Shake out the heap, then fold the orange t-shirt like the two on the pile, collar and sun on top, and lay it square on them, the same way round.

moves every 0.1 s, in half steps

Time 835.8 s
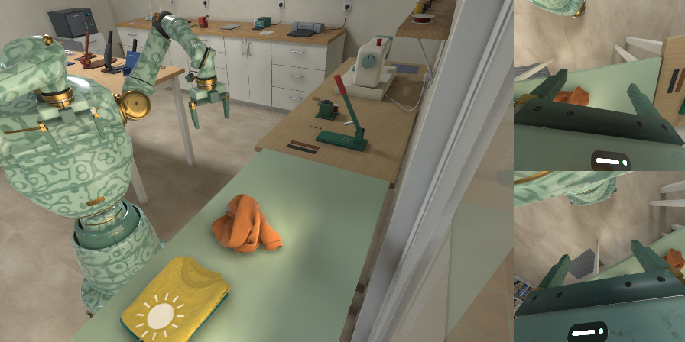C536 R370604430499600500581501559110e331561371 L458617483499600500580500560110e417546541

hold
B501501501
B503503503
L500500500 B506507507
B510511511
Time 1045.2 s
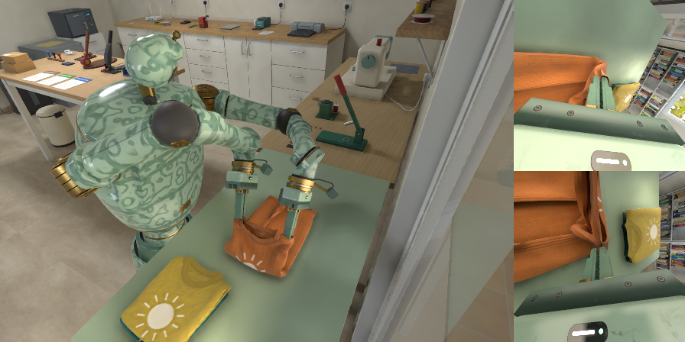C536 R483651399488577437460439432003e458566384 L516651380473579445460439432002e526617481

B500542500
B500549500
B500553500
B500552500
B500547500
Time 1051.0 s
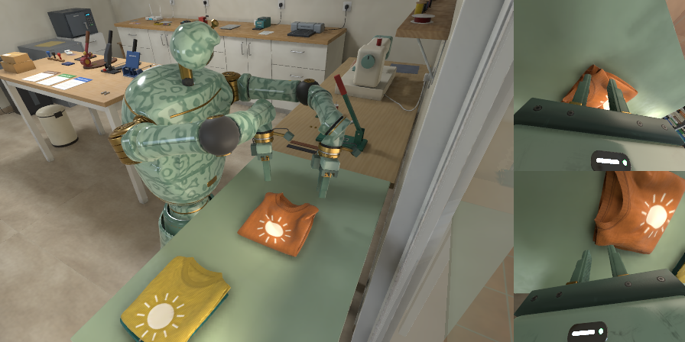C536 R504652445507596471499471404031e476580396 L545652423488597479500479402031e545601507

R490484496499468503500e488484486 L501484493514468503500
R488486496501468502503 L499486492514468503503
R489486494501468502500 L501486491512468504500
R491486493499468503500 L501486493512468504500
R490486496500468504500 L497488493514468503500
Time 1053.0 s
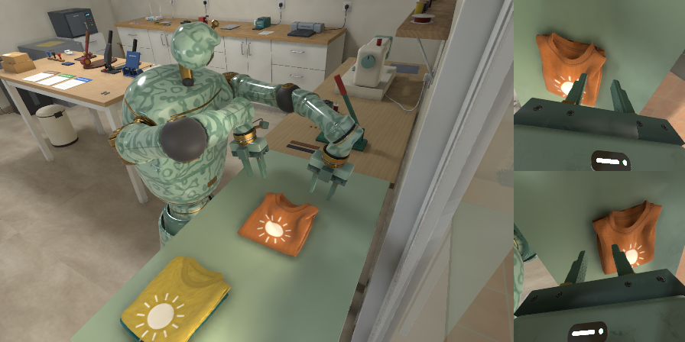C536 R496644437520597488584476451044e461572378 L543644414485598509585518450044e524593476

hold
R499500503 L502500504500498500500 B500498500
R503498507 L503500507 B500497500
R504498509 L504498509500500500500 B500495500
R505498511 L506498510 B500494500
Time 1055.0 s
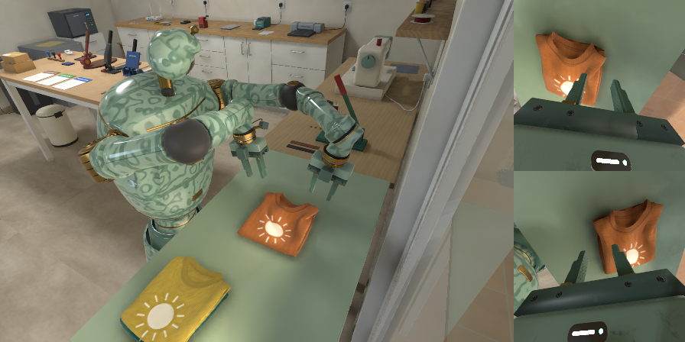C536 R496644437520597488584476450044e463573378 L543644414484598509585518450044e528592478

R516500528 L516498528 B500484500
R513500527 L515500526 B500485500
R512498525 L512500523499500498500 B500486500
R512498523 L512498523e507492523 B500487500
R511498521 L511498521 B500488500
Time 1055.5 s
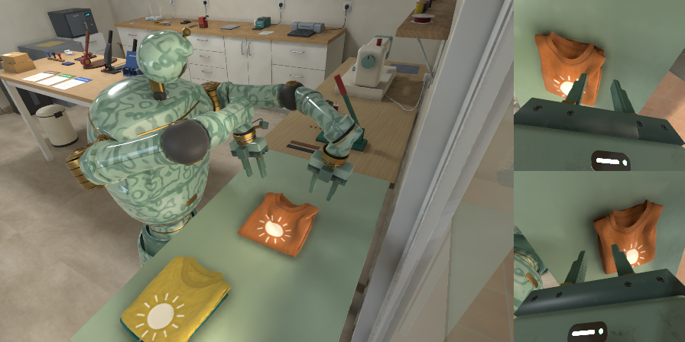C536 R496644437520597488584476450044e462574378 L543644414485599509585517450044e527591478

R510500520 L510498520 B500489500
R509500516 L509500518 B500490500
R506500515 L508498514 B500492500
R505498513 L505498513 B500493500
R505498511 L505498511 B500495500
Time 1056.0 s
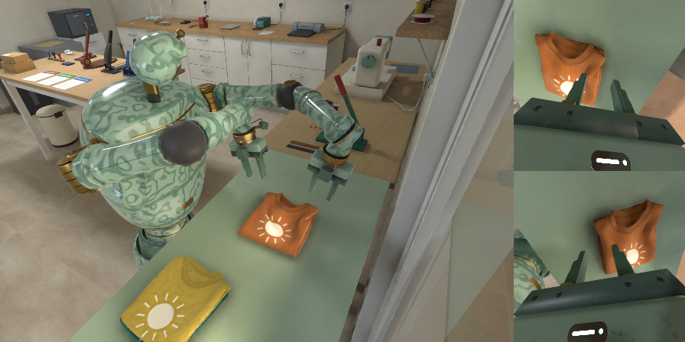C536 R496644437520597488584476450044e461574378 L543644414485598509585517450044e526591477

L503500507 B500496500
R502500504
hold
hold
hold
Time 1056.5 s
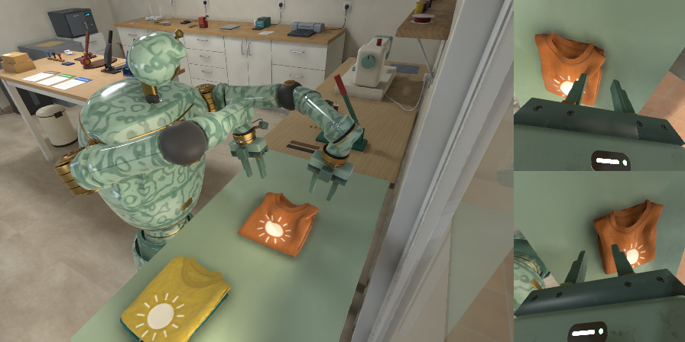C536 R496644438520597488584476450044e461574378 L543644414485598509585517450044e526591477

hold
R504516490 L489516494501500502500
R511536480 L478534487502500504500
R515544479 L475544486504500505500
R512544482500500500497 L478542489504500505497
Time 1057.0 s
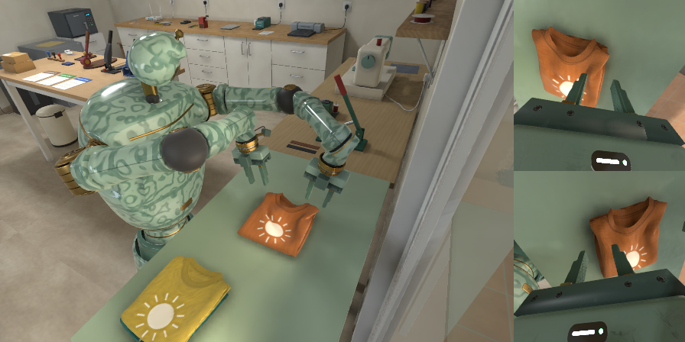C536 R498650434520597488584476450044e462578376 L539650412483598510584520450044e525595475

R509544485 L480542493502500506500
R508544488 L483544494502500506500
R507546491 L488546496
R504542494 L491544499
R501526497 L494526500
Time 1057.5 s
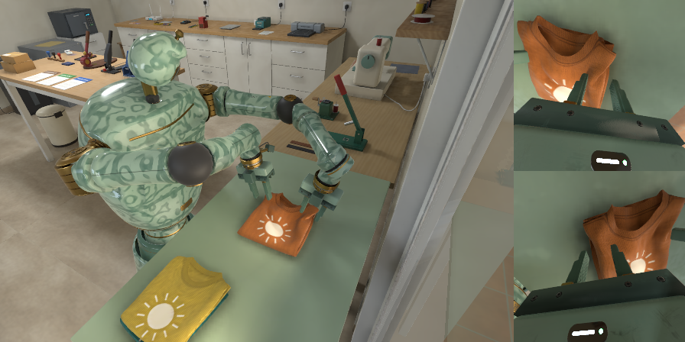C536 R500663431520597488584476450041e463586375 L535663410479597512584524451041e525602473

hold
L498500501
hold
hold
hold
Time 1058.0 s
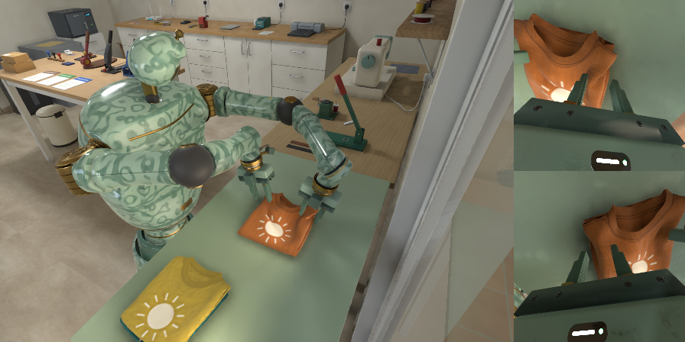C536 R500664431520597488584476451041e463586375 L535664410479597512584524451041e525603473

R498506501 L498504501
R498514501 L498512501
R500518500499500498500 L500518500
R501518502 L500518500
R499518503 L500516500
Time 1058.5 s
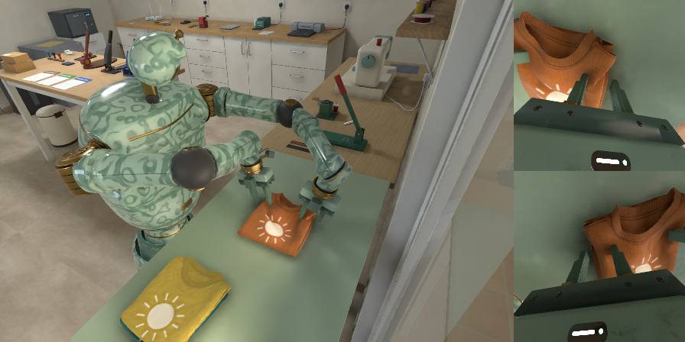C536 R500668431521597487583475451041e464588376 L535668410479597512584524451041e525605473

R498516501 L498514501
R499510498 L498508501
R500502500
hold
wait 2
R500500500 L498502501
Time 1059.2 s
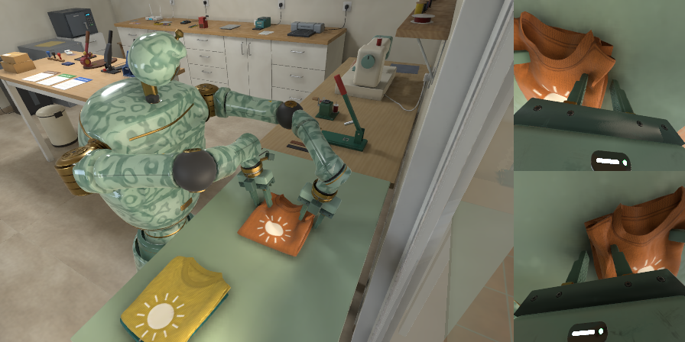C536 R500670431521597487583475451041e464590376 L535670411479597512584524451041e525606473

R500502500 L498504501
R500506500 L498506501
R500506500 L498506501
R500504500 L498506501
R500504500 L499506503
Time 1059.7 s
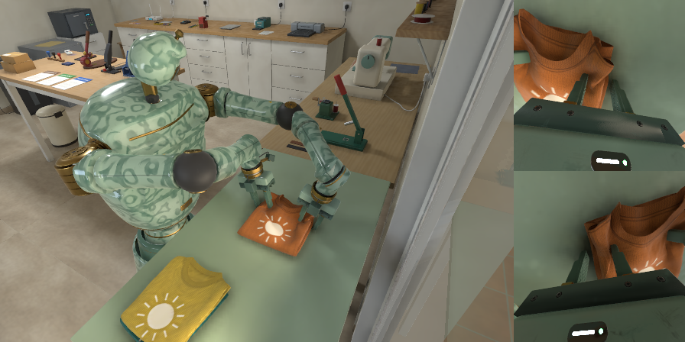C536 R500671431521597487583475451041e464591376 L535671411479597512584524451041e525607473

L497508503
R500506500
hold
L499506503
hold
R499504498
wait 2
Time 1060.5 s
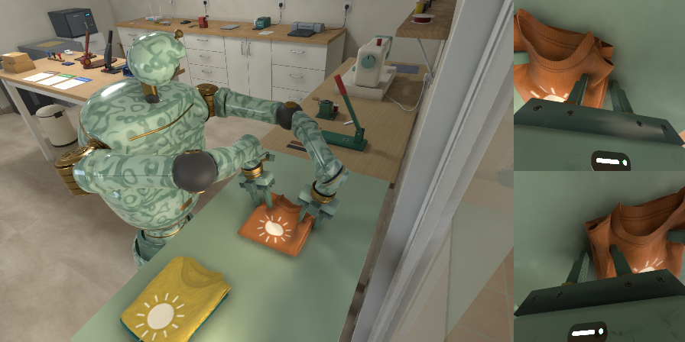C536 R500671431521597488583476451041e464591376 L535671411480597512584523450041e525607473

R501504497499500498497 L497506503503500503497
R503506497498500496494 L495508504504500505494
L493506505502500506500
R506504498497500497496 L493508505502500506495
R506506498496500495500 L493508505505500507500
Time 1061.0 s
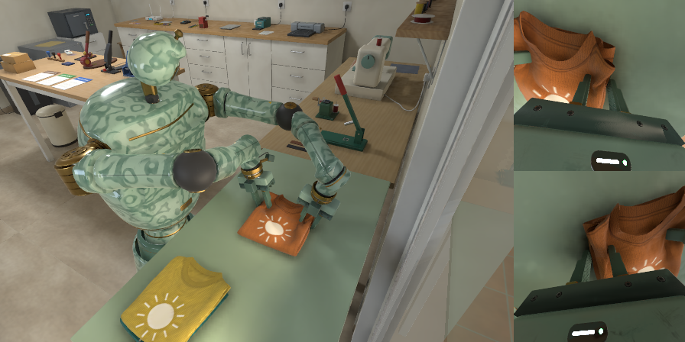C536 R501671430523596486583473451032e465590376 L534671411477597513583526451031e524608472

R506504498498500494495 L493508505505500507496
R507506495498500494500 L491508506503500507500
R507504497498500494497 L493508505502500506496
R507506497498500494500 L491508506504500505500
R507506497498500494496 L493508505505500507496
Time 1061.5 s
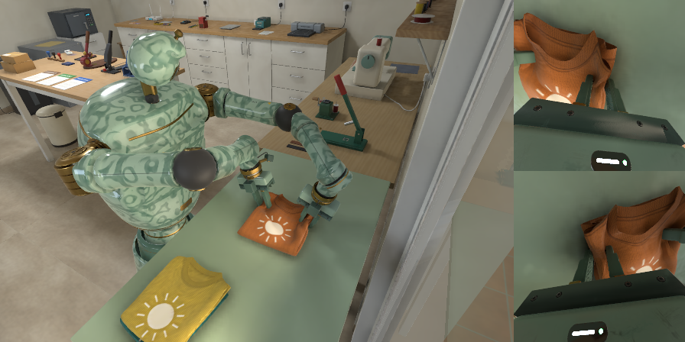C536 R502671430526595485582469451021e465590377 L533671412474595516582530451021e524608471

L493508505
R507506497498500494495 L493508505503500507496
R509506496 L491510506505500507500
R507506497498500494497 L493508505504500505495
R509506496496500495500 L491510506504500505500
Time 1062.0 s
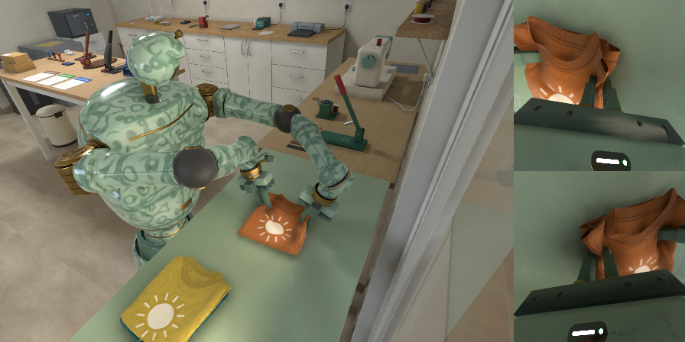C536 R502671430530594483581466452015e465589378 L532671412470594518581535452014e523609469

R507506497496500495493 L493508505502500506493
R507506497498500496493 L493508505502500506493
R505504496 L495508504
hold
hold
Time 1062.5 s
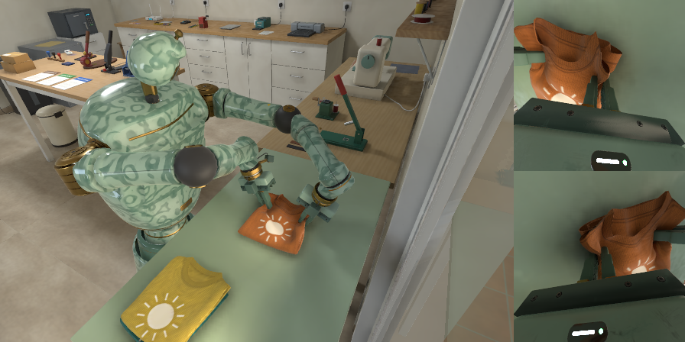C536 R504671429531593481580463453008e465589378 L531671413468593519580537452008e523609469

hold
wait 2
R500496500501500502500 L499498503501500497500
R500486500 L501488502
R497482499 L500484500
R496480500 L497480499499500498500
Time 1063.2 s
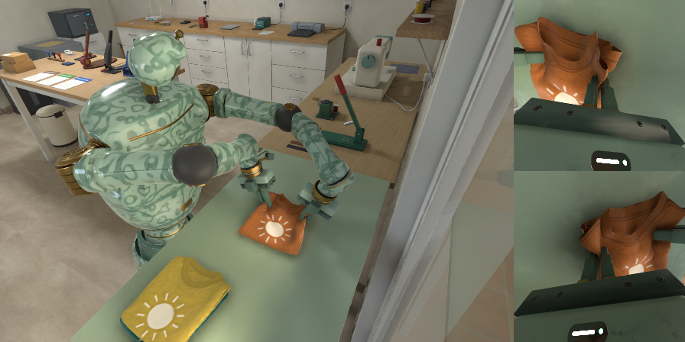C536 R503668429531593482580464452007e464587378 L531669413469593519580536453008e523607469

R496478500 L496476500
R494478500 L496476500
R492478501 L494478500
R491478499 L494478500
R489478500 L491478499
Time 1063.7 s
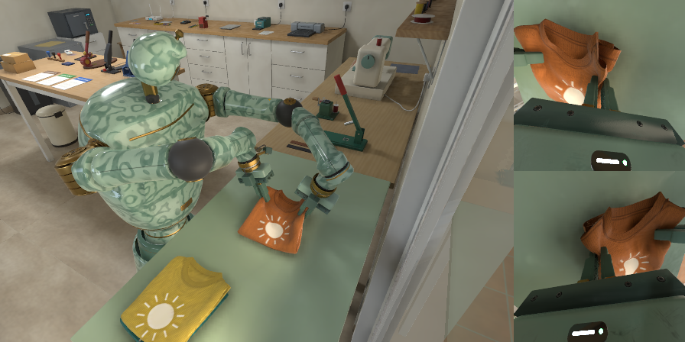C536 R502663429531593482580464452007e463583377 L530663412470593519580536452008e524604471

R489480500 L489480500
R489480500 L487480501
R487480501 L487480501
R489486500 L491486499
hold
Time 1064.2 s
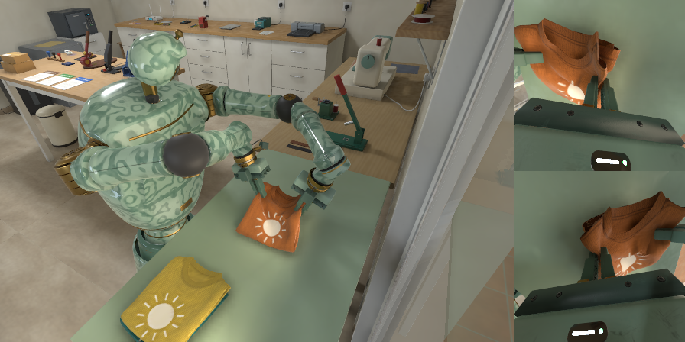C536 R499658429531593482580464452007e462580375 L528658412470593519580536453008e524600472

R500500500
hold
hold
hold
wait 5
R489484500499500503500 L491484499496500502500
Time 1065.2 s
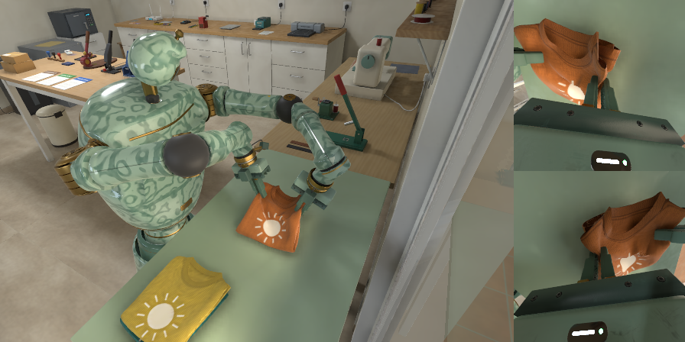C536 R499658429530594482580465452007e462580376 L527658412469593519580536452008e524600472

R480470499495500504500 L482468499495500504500
R476464499493500503500 L478460498493500505500
R475466497493500503500 L477464496493500503500
R476468495493500505500 L476466495493500503500
R478468494493500505500 L475466493493500505500
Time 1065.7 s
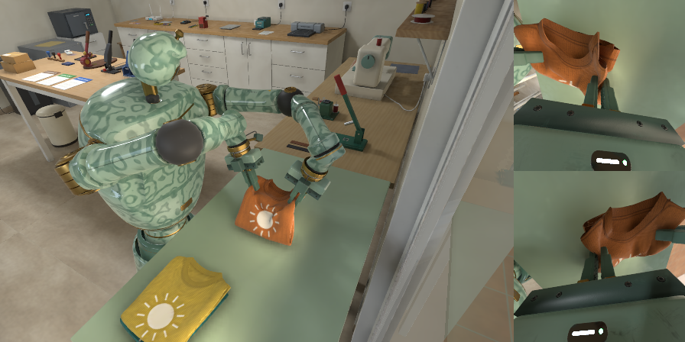C536 R493649428527593477582465455007e459573376 L521649411466593513579535450008e525596475

R475470493493500503500 L475468493493500505500
R475472491493500503500 L475470493495500504500
R475472491493500505500 L477472490495500504500
R475474491493500505500 L474472489493500505500
R474476489493500505500 L474476489493500505500
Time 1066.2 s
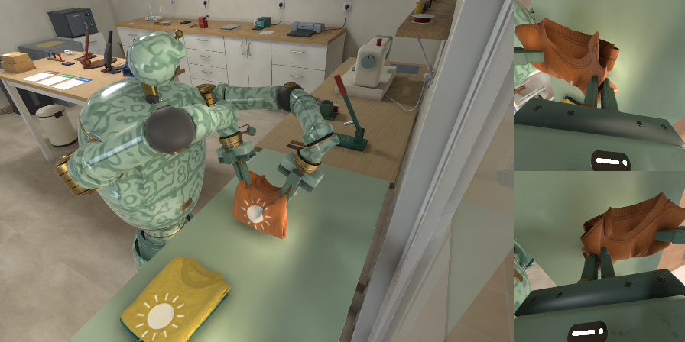C536 R487642426524593471583465457007e456566377 L516642409463592508578536448008e525593476

R474478489493500505500 L474476489493500503500
R473478487493500503500 L472478485493500503500
R472480483493500503500 L472478485493500503500
R471480482493500505500 L472478483493500505500
R471480482493500505500 L471478482491500506500
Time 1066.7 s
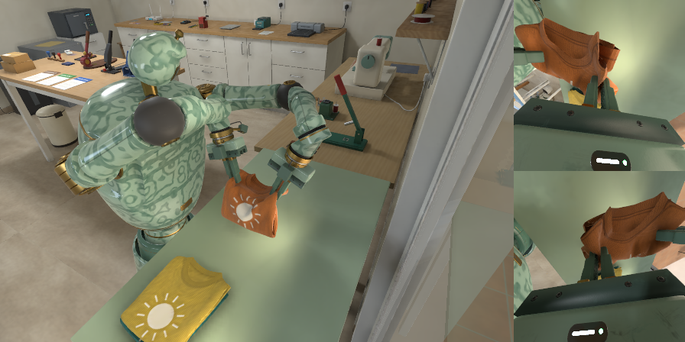C536 R479636421521592465585466459007e453560375 L508636404459591501577535446008e525591476

R471480482493500505500 L470480480491500504500
R470482480491500504500 L470482480493498503500
R469484476491502504500 L469482478493500503500
R469484476493500505500 L469484476493500505500
R470484473493500505500 L469486476493500505500
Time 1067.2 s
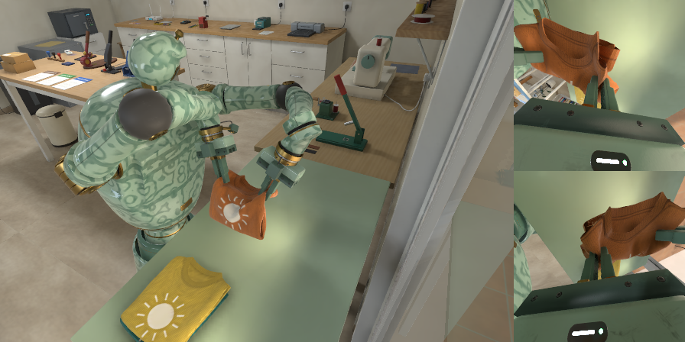C536 R471631415517590459586466462007e448556373 L500631398456590495576534444008e524590474

R468486474493500505500 L468486474491500504500
R468488474493500503500 L468486474491500504500
R470488473493500503500 L470488473493500503500e492494481
R480492482 L480492482
hold
